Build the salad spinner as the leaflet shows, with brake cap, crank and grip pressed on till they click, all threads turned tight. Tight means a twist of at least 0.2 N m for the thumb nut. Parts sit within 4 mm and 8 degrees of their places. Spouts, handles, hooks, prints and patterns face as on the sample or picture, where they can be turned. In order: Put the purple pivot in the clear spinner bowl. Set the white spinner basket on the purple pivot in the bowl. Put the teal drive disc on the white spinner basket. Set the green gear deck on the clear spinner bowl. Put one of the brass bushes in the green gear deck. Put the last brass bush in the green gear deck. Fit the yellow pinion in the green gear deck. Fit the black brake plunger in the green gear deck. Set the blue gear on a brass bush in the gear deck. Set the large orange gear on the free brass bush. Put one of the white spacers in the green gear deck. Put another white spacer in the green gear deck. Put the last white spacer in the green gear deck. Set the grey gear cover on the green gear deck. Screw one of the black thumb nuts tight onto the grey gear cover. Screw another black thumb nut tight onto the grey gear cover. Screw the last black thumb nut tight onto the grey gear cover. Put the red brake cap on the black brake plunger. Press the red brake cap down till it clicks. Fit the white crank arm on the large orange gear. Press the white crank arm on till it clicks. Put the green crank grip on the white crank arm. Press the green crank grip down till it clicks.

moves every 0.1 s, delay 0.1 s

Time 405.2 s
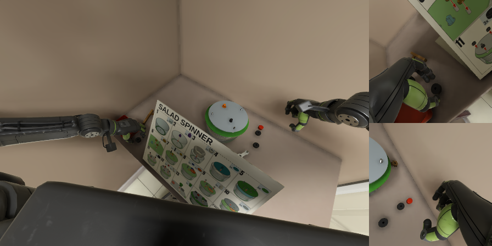C556 R603609325500600500515500599030t516516607i516577608m506544575r490540566l479540559e634553233 L444645323500600500423500437037t515479624i524427626m506427625r490460566l479461560e373554273 E509556

L500506499
hold
L499500499
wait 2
Lt500495500i500506500m500505500
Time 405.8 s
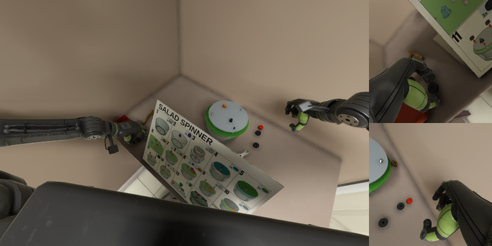C556 R603609325500600500515500599030t516516607i516577608m506544575r490540566l479540559e634553233 L444648323500600500423500437037t515479624i524427626m506427625r490460566l479461560e373555275 E509556

hold
Lt500495500i500506500m500505500
Lt500496500i500507500m500505500
Lt500496500i500507500m500505500
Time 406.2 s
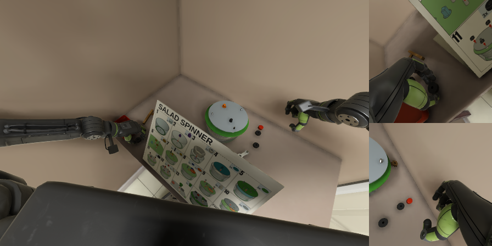C556 R603609325500600500515500599030t516516607i516577608m506544575r490540566l479540559e634553233 L444648323500600501423500437027t515474624i524432626m506432625r490460566l479461560e373555275 E509556

Lt500496500i500507499m500505500
Lt500501500i500503499m500505500
Lt500499499i499503499m500501499
Lt501491498i499506498m500503498r500500499l500500499
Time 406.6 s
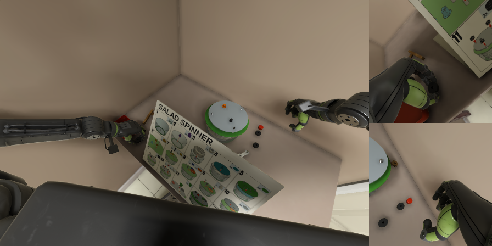C556 R603609325500600500515500599030t516516607i516577608m506544575r490540566l479540559e634553233 L444648323500600501423500437021t515473625i524437626m506438626r490460566l479461560e373555275 E509556

Lt502483495i498509497m500506497r500500497l500500497
Lt502478494i498511497m500508497l501500497
Li498511497r500500497
Lt502480494r500500497l501499498
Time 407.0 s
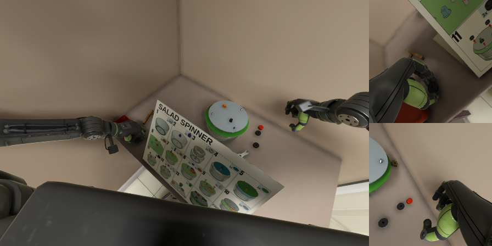C556 R603609325500600500515500599030t516516607i516577608m506544575r490540566l479540559e634553233 L444648323500600500423500437018t515471624i524438626m506438625r490460563l479461557e373555275 E509556

Li498512496m499508497l501500498
Lr500500497l500500498
hold
L499498499m500508497r500499497l500500498
L499494499
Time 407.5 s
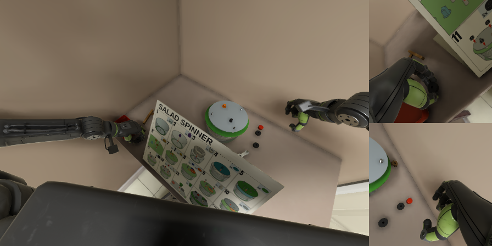C556 R603609325500600500515500599030t516516607i516577608m506544575r490540566l479540559e634553233 L444648323500600500423500437018t514471624i524438626m505438625r490460559l479460554e373555275 E509556

L500484500500499500500r500499498l500499498
L501472501
L504461503500497500500
L506454506500494500500r499499499l500499499
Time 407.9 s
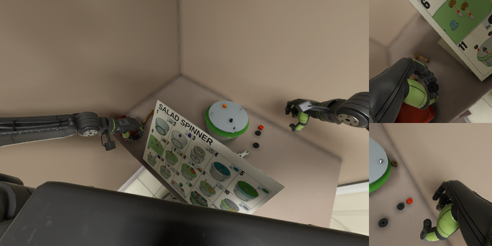C556 R603609325500600500515500599030t516516607i516577608m506544575r490540566l479540559e634553233 L444639323500600500424500436018t514471624i524438626m506438625r490459557l478459552e372553271 E509556

L510452510500491500500
L514453514500489500500
L518456519500488499500r500498499
R500499500 L521459522500488499500
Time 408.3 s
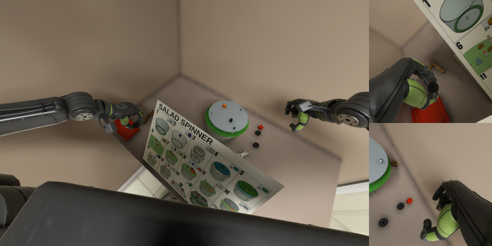C556 R603609325500600500515500599030t516516607i516577608m506544575r490540566l479540559e634553233 L449619329500600500433500426018t514471624i524438626m506438625r490458556l478459551e371551270 E509556

L523462525500488500500
L525464527500488500500
L527467528500488500500
L529470529500488500500
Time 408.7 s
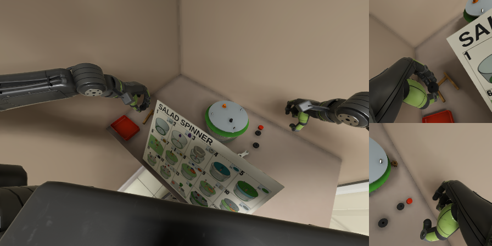C556 R603609325500600500515500599030t516516607i516577608m506544575r490540566l479540559e634553233 L459604340500600500448500415018t514471624i524438626m506438625r490457556l478459551e377546282 E509556

L533472526501488500500
L538476521501487500500
L542479513501488500500e540483536
L545482505500488499500e545482533
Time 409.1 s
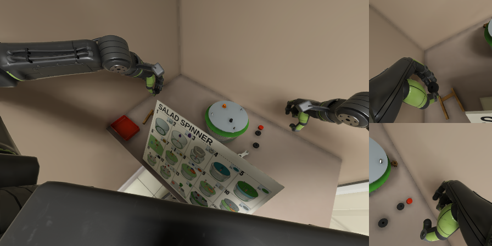C556 R603609325500600500515500599030t516516607i516577608m506544575r490540566l479540559e634553233 L474593351499600500464500407018t514471624i524438626m506438625r490457556l478459551e391539299 E509556

L547486497500488499500e548483530
L548490491501488500500e551485527
L548494488501488500500e554489524
L548498486500488499500e557492520
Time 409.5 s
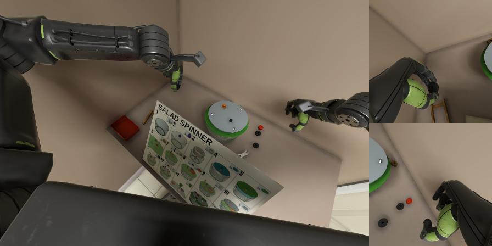C556 R603610325500600500515500599030t516516607i516577608m506544575r490540566l479540559e634553232 L495588349499600500482500402018t514471624i524438626m506438625r490457556l478459551e411532312 E509556

L547504486500488499500
L545512486500488500500
L542520487500488500500
L539526488500488499500e556512505
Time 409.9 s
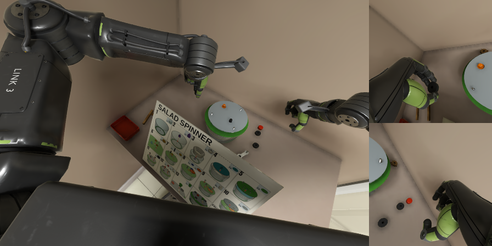C556 R603610325500600500515500599030t516516607i516577608m506544575r490540566l479540559e633553232 L515592344499600500500500400018t514471624i524438626m506438625r490457556l478459551e435530320 E509556

L532532490500488499500e549516502
L524536492500489499500
L516533495500492500500
L508524497500495500500
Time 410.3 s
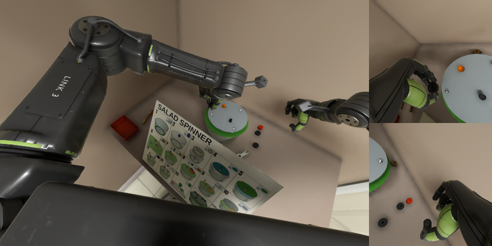C556 R602609325500600500515500599030t516516607i516577608m506544575r490540566l479540559e633553233 L528606340500600500517500401018t514471624i524438626m506438625r490457556l478459551e456537321 E509556

L503514498
hold
hold
hold
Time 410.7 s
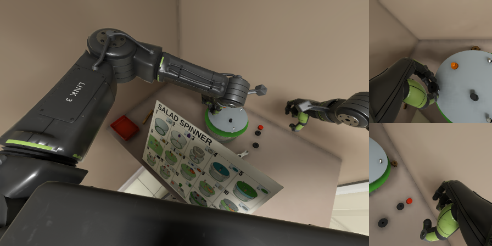C556 R602609325500600500515500599030t516516607i516577608m506544575r490540566l479540559e633553233 L530611340499600500520500402018t514471624i524438626m506438625r490457556l478459551e461543321 E509556

hold
hold
L498499499
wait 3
L498500500
L498502500
L498504499
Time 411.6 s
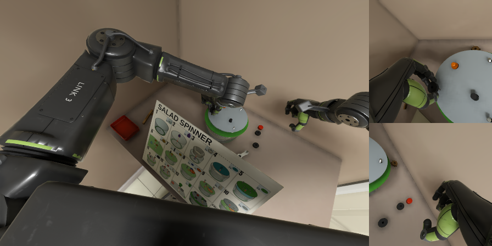C556 R602609325500600500515500599030t516516607i516577608m506544575r490540566l479540559e633553233 L530612340500600500520500402018t514471624i524438626m506438625r490457556l478459551e460543321 E509556

L499504499
L499504499
L499505499
L499505499
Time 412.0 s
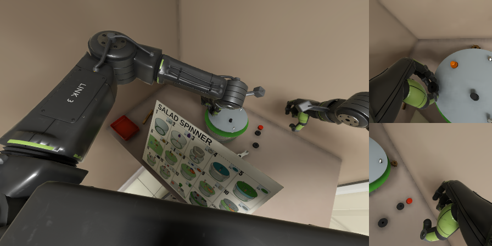C556 R602609325500600500515500599030t516516607i516577608m506544575r490540566l479540559e633553232 L529614340500600500520500402018t514471624i524438626m506438625r490457556l478459551e460544321 E509556

L499504499
L498502499
hold
hold
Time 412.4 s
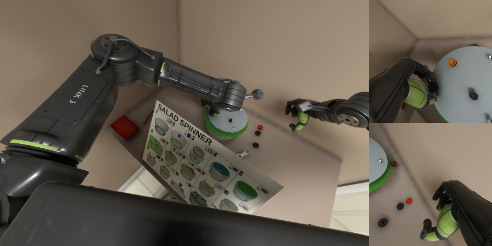C556 R602609325500600500515500599030t516516607i516577608m506544575r490540566l479540559e633553232 L529616340500600500520500402018t514471624i524438626m506438625r490457556l478459551e461545321 E509556

hold
hold
L498500499
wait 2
L498500499500514500500
L498500499500528500500e478493503
L498500499500539500500
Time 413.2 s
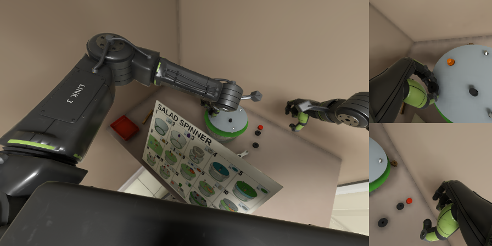C556 R602610325500600500515500599030t516516607i516577608m506544575r490540566l479540559e633553233 L529616340499600500506500400018t515471624i524438626m506439625r490457556l478459551e458545322 E509556

L499500499500545500500
R499499499 L499500499500548500500e465493500
L499500499500548500500
L499500499500543500500
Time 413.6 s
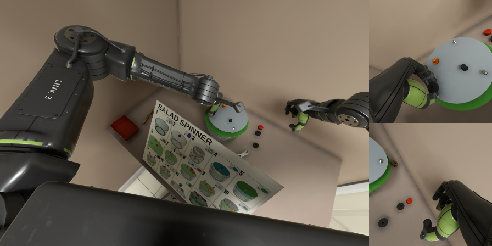C556 R603609325500600500515500599030t516516607i516577608m506544575r490540566l479540559e633553233 L530616340499600500444499417018t515471624i524438626m506439625r490457556l478459551e445542323 E509556

L498500499500538500500e489490498
L498500499500535500500
L498500499500531500500
L499500499500529499500
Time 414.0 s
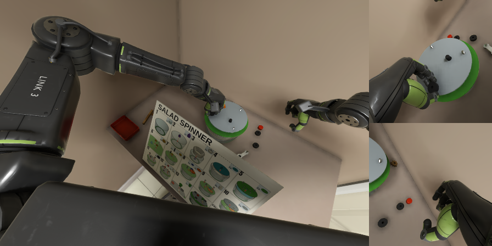C556 R603610325500600500515500599030t516516607i516577608m506544575r490540566l479540559e633553232 L529616340499600500409499458018t515471624i524438626m506439625r490457556l478459551e438538322 E509556

L499500499500528499500e492527502
Re500500501 L499500499500530500500e493547502
L499500500500534500500e499557500
L498500500499538500500
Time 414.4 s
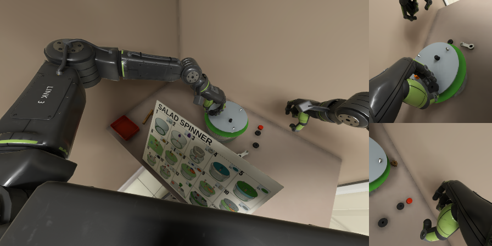C556 R603609325500600500515500599030t516516607i516577608m506544575r490540566l479540559e634553232 L530616340499600500400499500018t515471624i524438626m506439625r490457556l478459551e435548322 E509556

L498501499499543500500
L498501498500547500500
L499501498500548500500m500506497
L499501498499547500500
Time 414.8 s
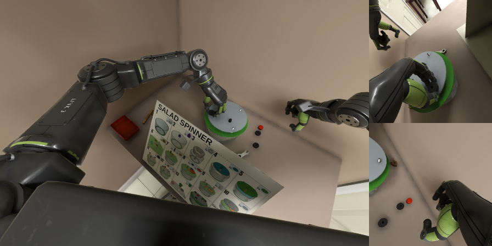C556 R603609324500600500515500599030t516516607i516577608m506544575r490540566l479540559e633553232 L529616340500600501420499560018t515471624i524438626m506439625r490457556l478459551e444561322 E509556

L499501498499542500500
L499501497499534500500e546493492
L499500497500520500500
hold
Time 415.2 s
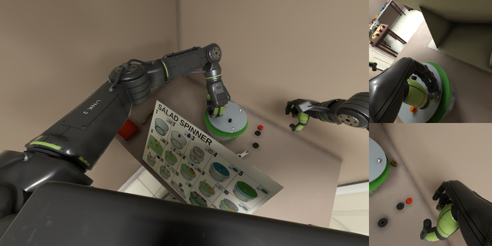C556 R603610324500600500515500599030t516516607i516577608m506544575r490540566l479540559e633553232 L529616340500600499463501593018t515471624i524438626m506439624r490457556l478459551e464561320 E509556

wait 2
Lt501486496i499508498m500504499
Lt500496499i500502499m500501499
Lt500501500i500499500m500499500
Lt500503500i500497500m500497500
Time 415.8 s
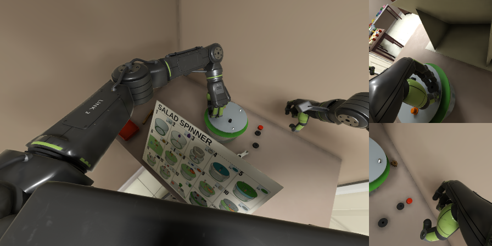C556 R602610324500600500515500599030t516516607i516577608m506544575r490540566l479540559e633553232 L529616340500600500466500594020t515472624i524437626m506438624r490457556l478459551e466560319 E509556

Lt500505500i500494500m500494500
Lt500505500i500493500m500493500r500501502l500501504
Lt500502500i500496500r500502506l500501503
Lm500498501r500501504l501502506
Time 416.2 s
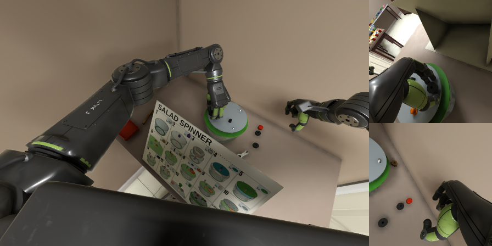C556 R602610324500600500515500599030t516516607i516577608m506544575r490540566l479540559e633553232 L529616339500600500466500594031t515477624i524430626m506431625r490458557l478459553e466560319 E509556

L499499499500497500500t500499500r500501506l501501504
L498499500500485500500r500501505l500500503
L498499500501471500500r500502503l500500502
L498499500501460500500r500500502e454501507
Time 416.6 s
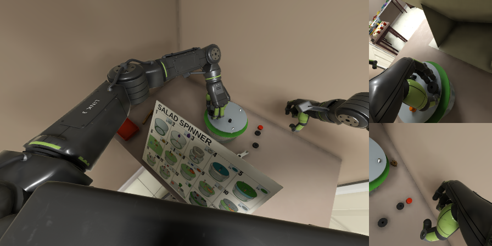C556 R602610324500600500515500599030t516516607i516577608m506544575r490540566l479540559e633553232 L529616340499600500452500588031t515477624i524430626m506430625r490460564l478460558e463561320 E509556

L498498499500454499500r500500501
L499498499500451499500m501500500l501500501
L500498499500452499500e462487500
L500498499500458499500e474476500
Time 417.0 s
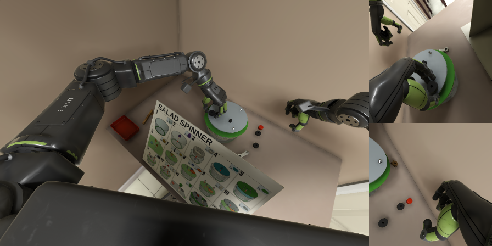C556 R603609324500600500515500599030t516516607i516577608m506544575r490540566l479540559e634553232 L530616340499600500407499538031t515477624i524430626m506430625r490460566l479461559e443560322 E509556

L500498499500463499500
Re501500501 L500499499500465499500e493470500
L499499499500468499500
L499498499500469500500e500494500
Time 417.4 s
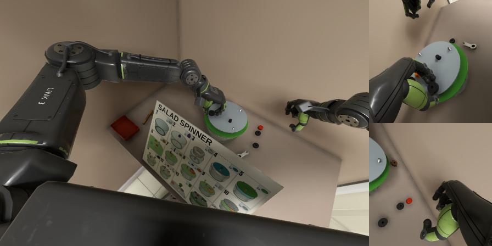C556 R603610324500600500515500599030t516516607i516577608m506544575r490540566l479540559e633552232 L529616340499600500401499484031t515477624i524430626m507430625r490460566l479461560e434549322 E509556

L499498499500468500500e500514501
L499499500500464499500
L499499501500461499500
L500498500501457499500
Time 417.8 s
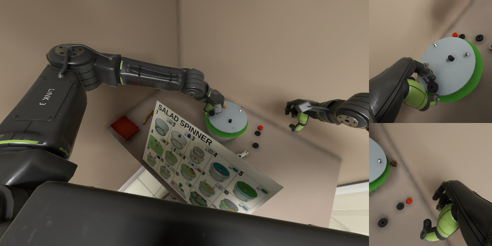C556 R603610324500600500515500599030t516516607i516577608m506544575r490540566l479540559e634552232 L529617340499600499421499439031t515477624i524430626m507430625r490460566l479461560e434550322 E509556

L500499499501453500500e531505503
L500499499500451500500
L499499499500451500500
L499497499500451500500
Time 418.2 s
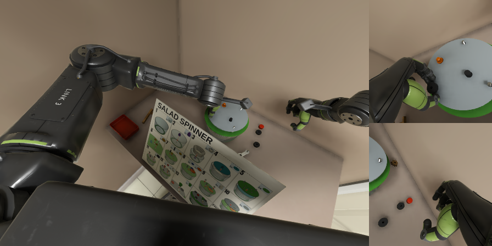C556 R603608324500600500515500599030t516516607i516577608m506544575r490540566l479540559e633552232 L529614340500600500477500403031t515477624i524430626m507430625r490460566l479461560e446551323 E509556

L498500499500451500500e544508494
L498500499500455501500
L499499499500462501500
L498500498499475501500
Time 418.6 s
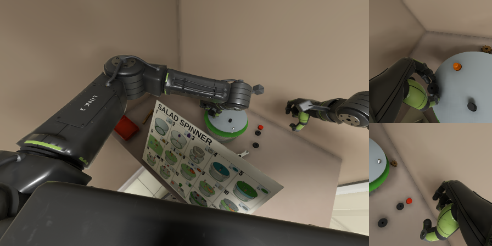C556 R602609325500600500515500599030t516516607i516577608m506544575r490540566l479540559e633552232 L529616340500600500544500410031t515477624i524430626m507430625r490460566l479461560e463556321 E509556

L498499498500489500500
hold
hold
Lt500498500i500503500m500503500
